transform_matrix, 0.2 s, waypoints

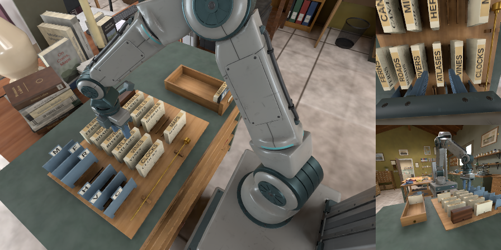R 556 53 135, 0 0 -100, -100 0 0, 44. Base. Camera 156 260 697, 32 -50 -81, -86 -52 -2
matrix: -0.004 -1.000 0.000 0.556 -1.000 0.004 -0.004 0.053 0.004 0.000 -1.000 0.135; gripper: 0.044
base: 0.000 0.000 0.000

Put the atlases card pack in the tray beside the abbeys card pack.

matrix: -0.004 -1.000 0.003 0.557 -1.000 0.004 -0.001 0.054 0.001 -0.003 -1.000 0.135
